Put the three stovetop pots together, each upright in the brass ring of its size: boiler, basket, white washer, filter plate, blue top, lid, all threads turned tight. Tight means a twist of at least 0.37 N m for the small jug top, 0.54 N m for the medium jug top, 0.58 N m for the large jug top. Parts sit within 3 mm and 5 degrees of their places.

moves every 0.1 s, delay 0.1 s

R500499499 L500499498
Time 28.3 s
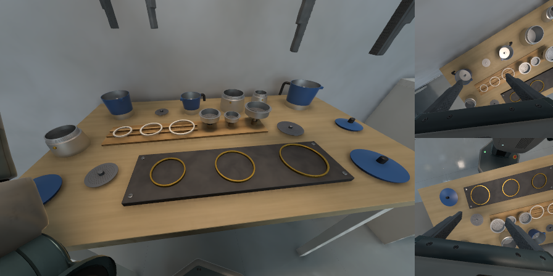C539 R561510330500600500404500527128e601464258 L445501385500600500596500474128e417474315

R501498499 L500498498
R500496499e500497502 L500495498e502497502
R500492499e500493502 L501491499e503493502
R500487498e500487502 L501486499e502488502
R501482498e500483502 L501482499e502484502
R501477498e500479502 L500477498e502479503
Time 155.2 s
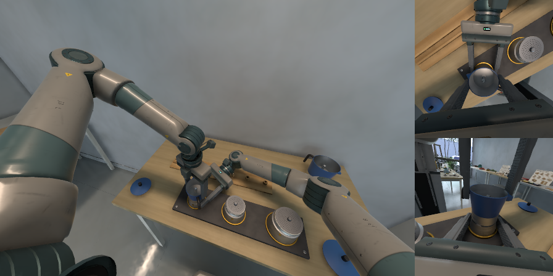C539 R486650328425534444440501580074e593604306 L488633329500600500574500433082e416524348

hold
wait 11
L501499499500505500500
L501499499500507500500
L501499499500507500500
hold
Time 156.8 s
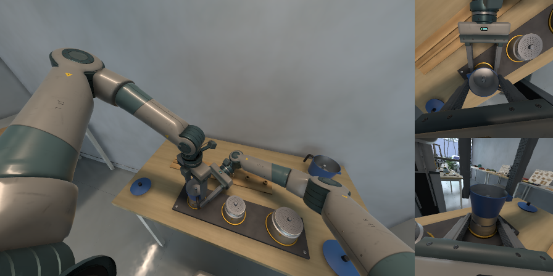C539 R486650328425534444441501580074e593604306 L488633330500600500571500430082e416524348

hold
hold
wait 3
R501499498501498500524 L501499498500502500530
Le502497500
R501498499 L500498499
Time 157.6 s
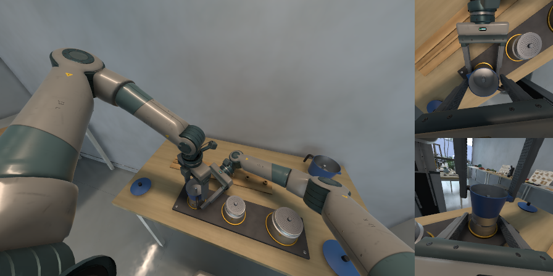C539 R486650328425535444440500580098e593604306 L488633329500600500569500428110e416524348

R503498501 L500496499
R508495505 L500490499
R516492510 L500482499
R528486519 L500474502500495500500
R537482526 L499469506500489500500
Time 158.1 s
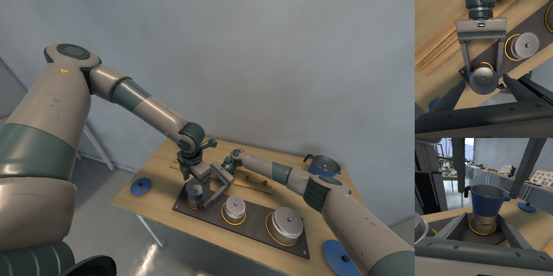C539 R489649330426535443439500579098e593603307 L488629330500600500569500427112e416521347

R538479527 L497473513500478500500e488484490
R533477522 L495480520500468500500e487488491
R527470509 L493489525500461501500e489493494
R526462498 L492493527500458501500e489499496
R534460487 L492495528500457500500e490499496
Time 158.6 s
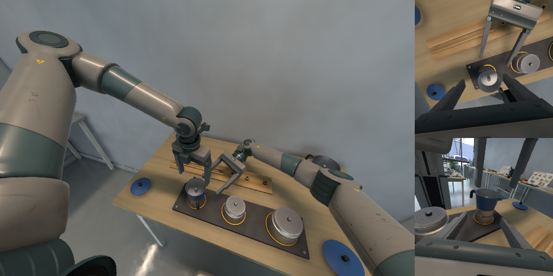C539 R503640339425535443439500579098e597596308 L486620337500600500591500458112e411515343

R544466480 L492496527500457500500e492499496
R553478475 L493497527500457500500e490508499
R558489473 L493498527500458501500e489516502
R559502473 L492499528501458501500e490515502
R556513474 L492499528501458500500e495509501
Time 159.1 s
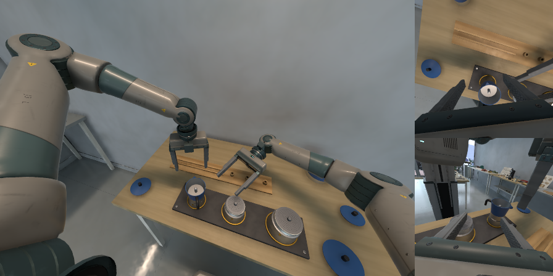C539 R522629331425535444440500580098e617590301 L483619349500600499598500519112e405517342

R547527478 L492500528501457500500e497503500
R535535482 L492500527500457500500e499501500
R521535489 L492500527500457500500e497509502
R509528495 L492500528501458500500e495514503
R502517498 L492501528501458500500
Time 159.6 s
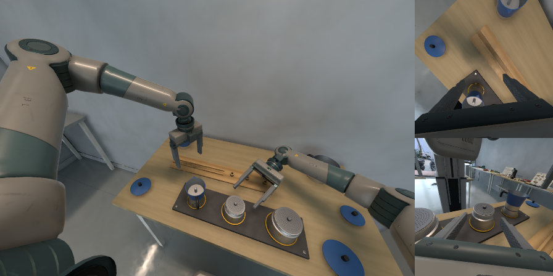C539 R538641324425534443440500580098e627593290 L479619361500600499568500573112e403519342

L491501528501458500500
L492501527500457500500
L492501527500457500500
L493501527500457500500e507500503
L492501528501458500500e505506504
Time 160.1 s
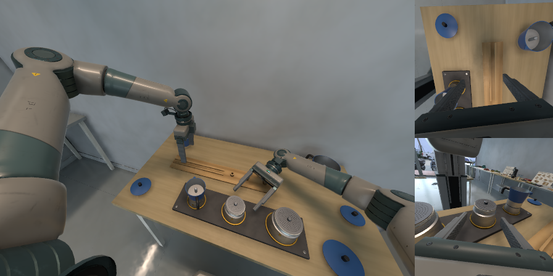C539 R538644324426535443439500579098e627596290 L476620373500600499513501599112e402523343

L492501528501458500500e503511505
L492502527501458500500e502513505
L491502527501457500500
L492503527500457500500
L493502528500457501500
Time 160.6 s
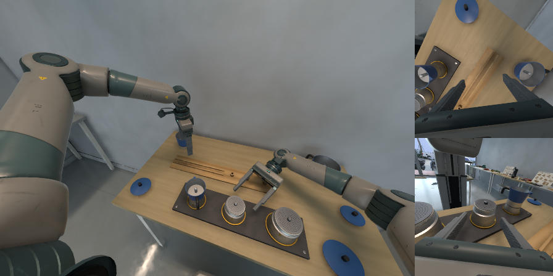C539 R538644324426535443439500579098e627595290 L473622384500600500454501589112e402525344

L493503528500458501500
L493503528501458501500
L492503527501458500500e508514507
L492503527501457500500
L491504527501457500500
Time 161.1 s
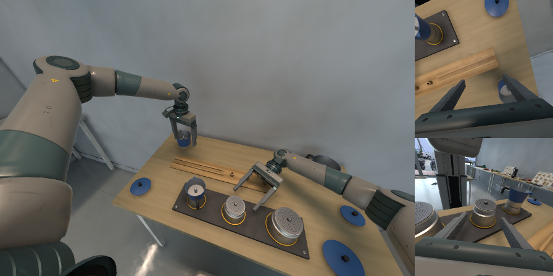C539 R538644324426535443439500579098e626595290 L470623396500600499411500545112e406527346

L491505527501457500500
L492504528501458500500
L493504528501458500500
L493505527500458501500
L492506527500458501500
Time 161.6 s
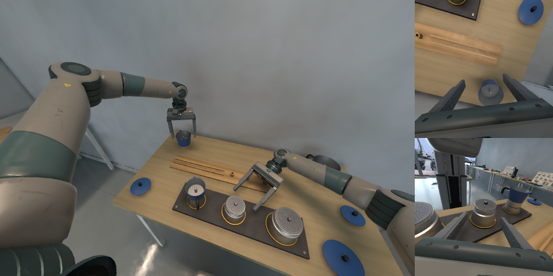C539 R538644324426535443439500579098e627595290 L466625408500600500401500485112e409531348

L492506527500458500500e517519509
L492507528501457500500
L492508527501457500500
L492510527501458501500
L493512525501461501500
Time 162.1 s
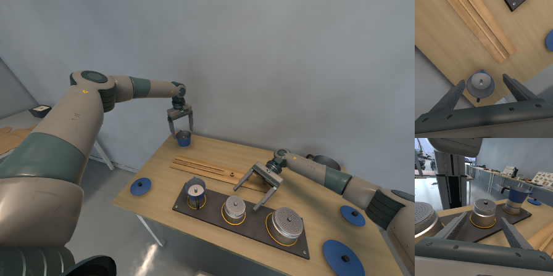C539 R538644324426535443439500579098e627595290 L463629420501600499428500430112e416537351

L494514520501468501500
L496514515501476500500
L497510508501486500500
hold
hold
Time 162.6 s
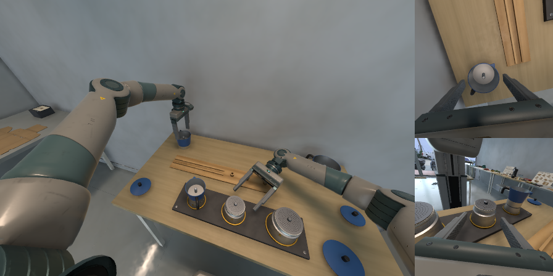C539 R538644324426535443439500579098e627595289 L461634428500600500460500408112e423543354

L500499498
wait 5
L500498498
hold
hold
R493502494 L500505498
R486506488 L500512498
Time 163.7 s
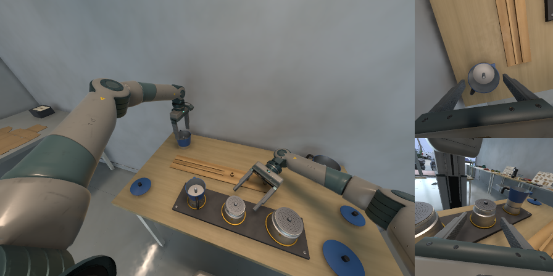C539 R538644324426535443439500579098e627595290 L461634428500600500461500408112e423544354

R479509482 L500517498
R477510481e496508499 L500517498
R478509482 L500514498
R480508484 L500511498
R485507487
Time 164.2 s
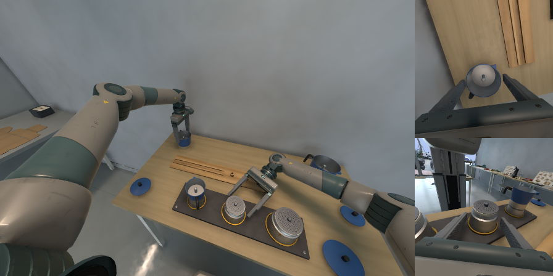C539 R531647318426535443439500579098e626598288 L461640428500600500461500408112e424547354

R489504490
R494502494
hold
hold
hold
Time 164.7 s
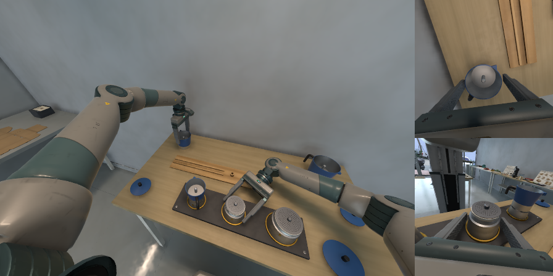C539 R526649314426535443439500579098e626600288 L461642428500600500461500408112e424548354

R500499499500500500460 L500499499500500500478
R500499499500500500460
R500499499500500500490 L500499498
R500499499500500500490
R500499499500500500490 L500498498
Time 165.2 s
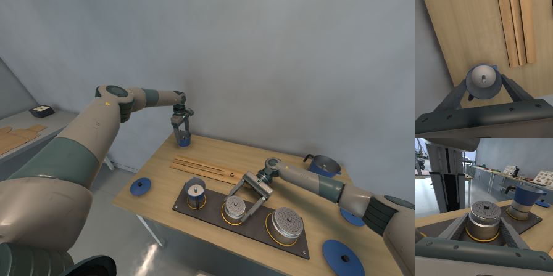C539 R526649314426535443439500579088e625600288 L461642428500600500461500408099e424548354

L500491498
L502482495
L509473484500502500500
L517470470500504500500
L526471456500507500500
L531473446500508500500
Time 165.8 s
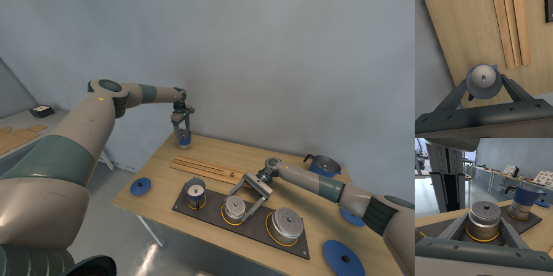C540 R526649314426535443439500579088e626600288 L463636424500600500459500409099e421542353

L534475441499508500500e486476492
L536478439499508500500e490483494
L536479439499509500500e495484495
L536481439499509500500
L537482439499509499500
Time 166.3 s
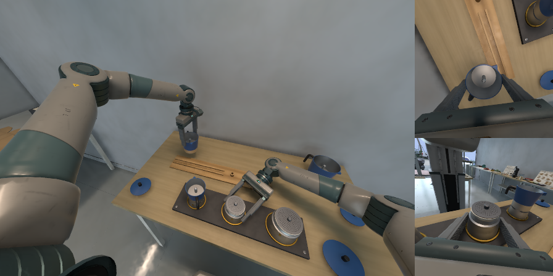C539 R526649315426535443439500579088e625600288 L476626401500600501449500414099e414531349

L537483438499509499500
L537484439499509500500
L537485438499509500500
L538486438499509500500
L538487438499509500500e526484501
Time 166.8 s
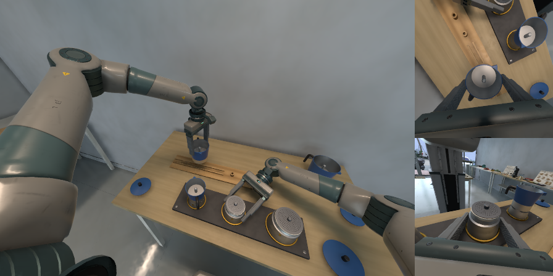C539 R526649315426535443439500579088e625600288 L491620377500600501438500421099e416523348

L537487438499509500500e531481500
L537487438499508500500
L537488438499508500500
L537489438500509500500
L536491438500509500500
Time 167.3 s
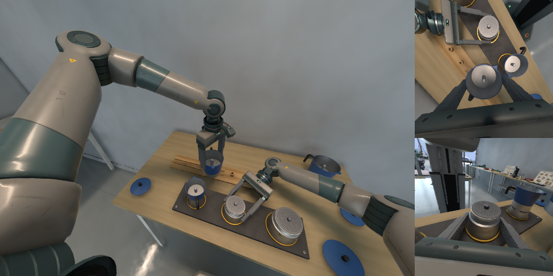C539 R526649315426535443439500579088e625600288 L507615352500600500429500429099e428515348

L536492438499509499500e547486496
L536493438499509499500e551482492
L536495438499509500500e555483490
L535499440500509500500
L531503445500508500500
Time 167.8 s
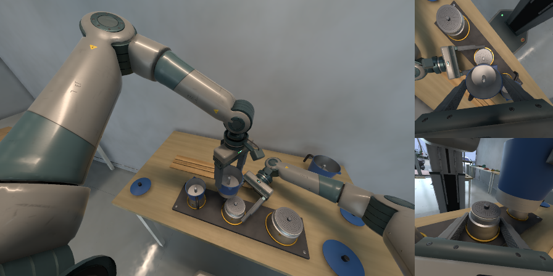C539 R526649315426535443439500579088e625600288 L522612326500600500421500439099e448507345

L523509460
L512514476499503499500
L504512489
R499499499500500500500
hold
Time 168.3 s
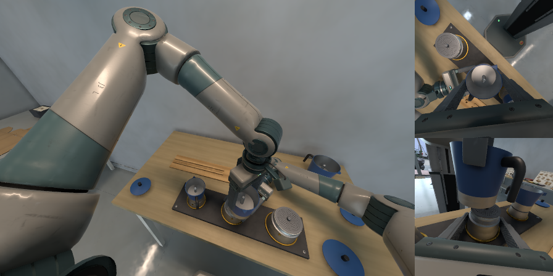C539 R526649315425535443439500579088e625600288 L531616311500600500416500445099e464507343

L499499499
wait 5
R498500499 L498499500
hold
hold
hold
hold
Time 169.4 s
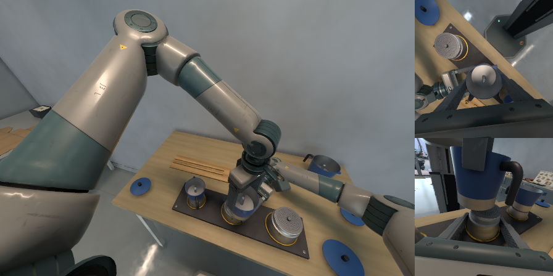C539 R526649315426535443439500579088e625600288 L531617311500600500416500445099e464507343

L498500501
L497500503
L496501505
L495501505
L495501505
L495501505
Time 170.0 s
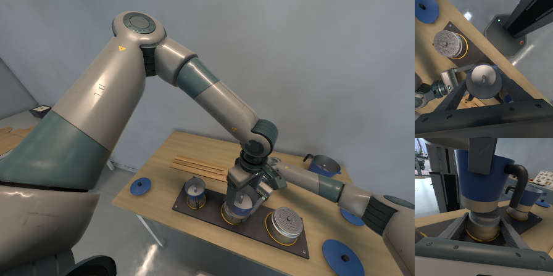C539 R526649315426535443439500579088e625600288 L530617313500600500416500445099e463508344

L495501505
L495501505
L495501505
L496501505
L496502504
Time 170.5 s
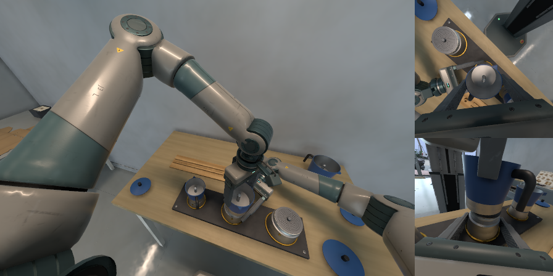C539 R526649315426535443439500579088e625600288 L528618315500600500416500445099e460509345

L497503503
L497504501
L498505500
L498506499
L499506499
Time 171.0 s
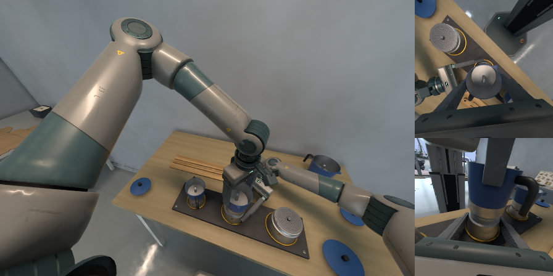C539 R526649315426535443439500579088e625600288 L527620317500600500416500445099e459510346

L499506499
L499506499
L499506499
L499506499
hold
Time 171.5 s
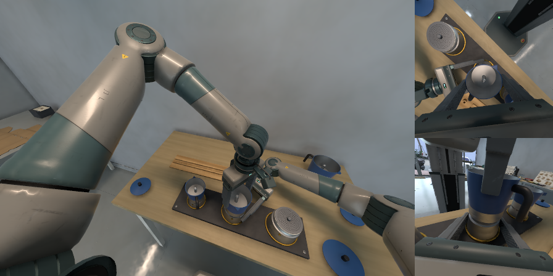C539 R526649315426535443439500579088e625600288 L527623317500600500416500446099e460512346

hold
hold
hold
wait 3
L499499499501523500500
L499500499501546500500e499509504
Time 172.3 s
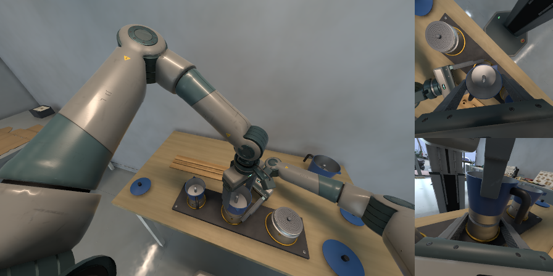C539 R526649315425534443439500579088e625600288 L527624316500600499416500446099e461513347

L499500499501565500500
L499500499500571499500e495513506
L499500499500572499500
L499500499500572499500
L499500499500572500500
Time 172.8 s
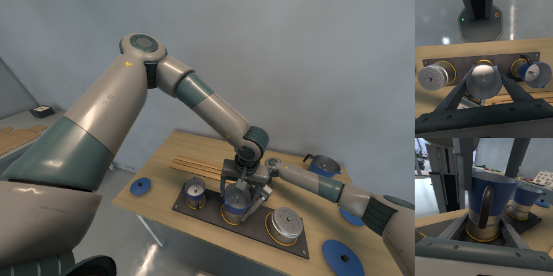C539 R526649315425534443439500579088e625600288 L528625317500600500406500534099e460517348

L499500499500572500500e496512505
L498500499500572500500
L498500499500572500500
L498500500500572500500e494513505
L498500500500572500500
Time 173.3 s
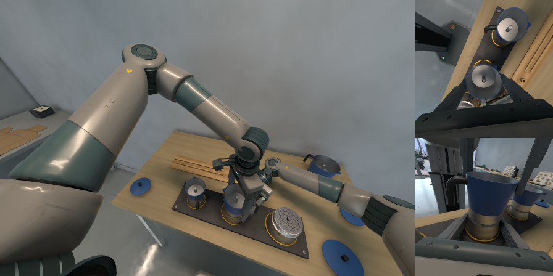C539 R526649315425534443439500580088e625600288 L528625316500600501481499598099e459522350

L498500500500572500500e497510503
L498500500500572500500
L498500500500572500500
L499500500500572500500e497510503
L499500500500572500500
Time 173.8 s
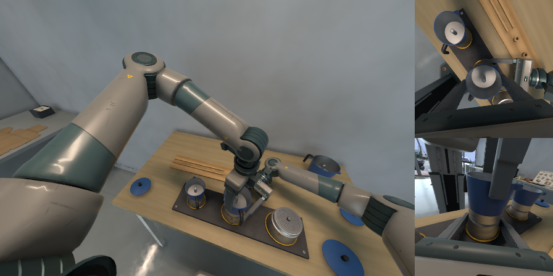C539 R526649315425534443439500580088e625600289 L528625316500600500575500566099e457526352

L499500500500572500500
L499500500500572500500e497510503
L499500501500572500500
L499500501500572500500e499505501
L499500501501571500500
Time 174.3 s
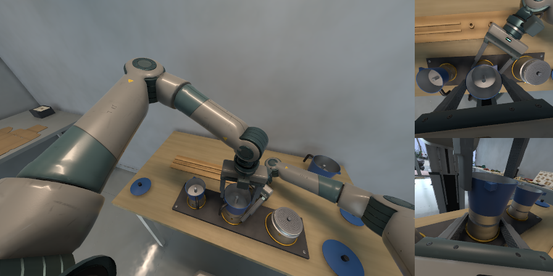C539 R526649315425534443439500580088e625600288 L528625316500600500595500468099e456530353

L499500500501571500500
L499500500501572500500
L499500500501572500500e499508502
L499500500501568500500
L500500500501549500500
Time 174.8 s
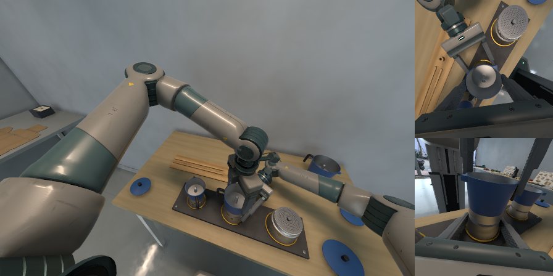C539 R526649315425534443439500580088e625600288 L527625316500600500521500402099e455532354

hold
hold
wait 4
L499499499500500500500
hold
hold
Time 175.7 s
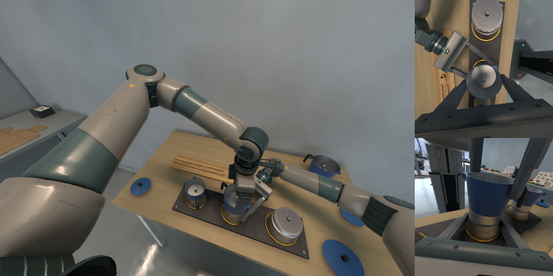C539 R526649315425534443439500580088e625600288 L527625316500600500488500401099e455534354

hold
L499499499500500500513
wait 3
L500495499500499500500
L500482499500495500500
L501475499501484500500
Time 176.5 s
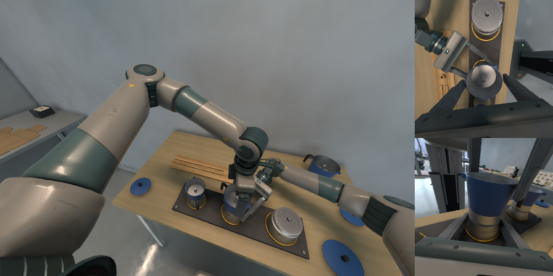C539 R526649315425534443439500580088e625600288 L527625316500600500488500401112e455533354

L500478499501464500500
L500488499500445500500e499487497
L499496499500432500500e500488497
L499499499500427500500e501488497
L499499499500426500500
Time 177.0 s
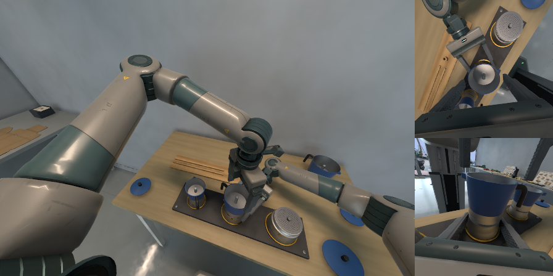C539 R526649315425534443439500579088e625600288 L528618316500600500540500409112e455527352

L499500499500427500500e501490497
L499500499500427500500
L499499499500427500500e501487496
L499499499500426500500
L499499499500426500500
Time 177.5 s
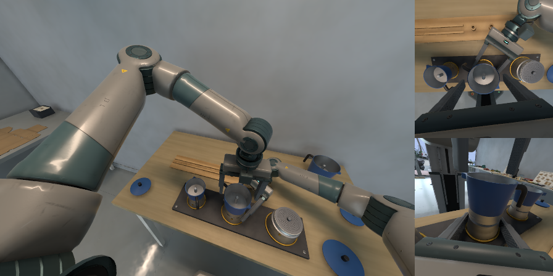C539 R526649315425534443439500579088e625600288 L528618316500600500600500490112e456522351

L500499499500426500500e503487495
L499499499500427500500
L500499499501427500500
L499499499500427500500e504484493
L499499499500426500500
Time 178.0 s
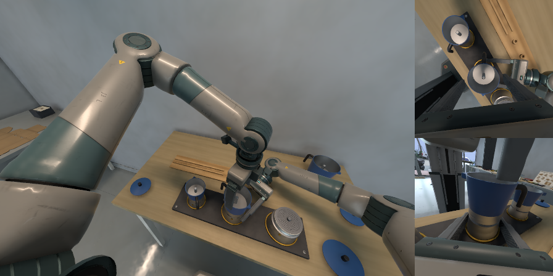C539 R526649315425534443439500579088e625600288 L528618316499600500557501582112e458516348

L499499500500426499500
L499499499501426500500
L499500499501427500500e506484492
L499499499500427500500
L499499499500427500500e508481489
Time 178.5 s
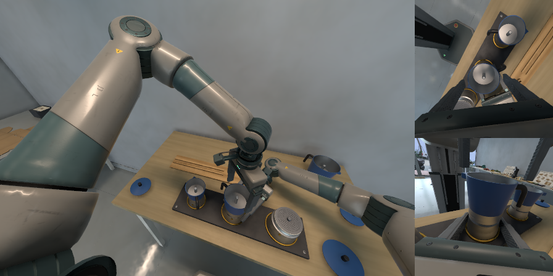C539 R526649315425534443439500579088e625600288 L528618316500600500456500590112e460509345

L499499499500427500500
L499499499500426500500
L499499499500426500500e512479484
L499499499500426500500
L499499499500427500500
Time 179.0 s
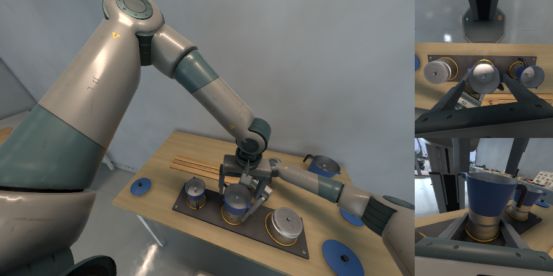C539 R526650315425534443439500579088e625600288 L528618316500600500400500505112e464500339

L499504499500436500500
L499516499500457500500
L499524499
L499520499
hold
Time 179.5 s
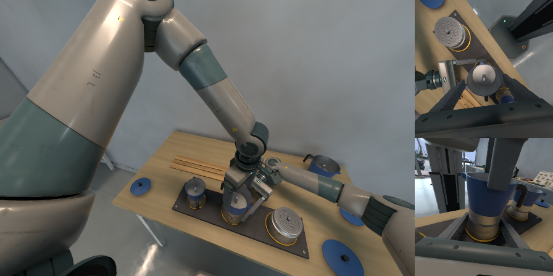C539 R526649315425534443439500579088e625600289 L528622316500600500426500432112e470494334

L499502499
hold
hold
L499499499500500500460
L499499499500500500460
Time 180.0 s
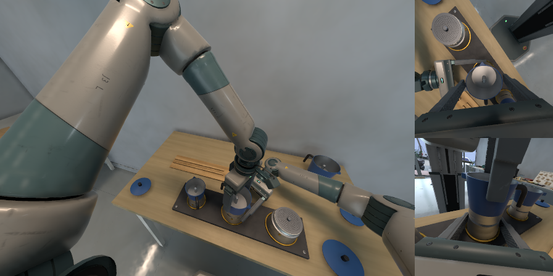C539 R526649315425534443439500579088e625600288 L528625316500600500427500432112e472496334

L499499499500500500460
L499499500500500500490
L499499500500501500490
L499500500500519500490
L499500500500543500500
L499500500500563500500e488521517
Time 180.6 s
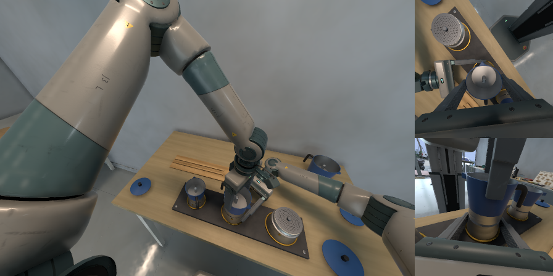C539 R526649315425534443439500580088e625600288 L528625316500600500424500435099e472496335

L499500500500572500500
L499500500500574500500
L499500499500574499500
L499500499500574499500e489521514
L499500499500574499500
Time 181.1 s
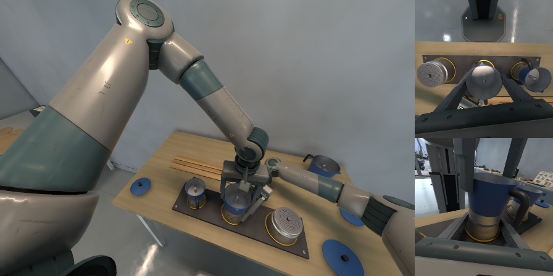C539 R526649315425534443439500579088e625600288 L528625316499600500403499526099e467504341

L500500500500574500500
L500500500500574500500e491520511
L500500500500574500500
L500500499500574499500e493517508
L500500499500575499500
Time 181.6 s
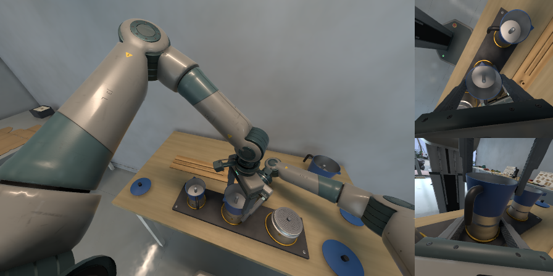C539 R526649315425534443439500579088e625600288 L528625316499600500477500597099e463512346

L500500499500575499500e494515507
L500500499500575500500
L500500499500574500500
L500500499500574500500e495514506
L500500499500574500500
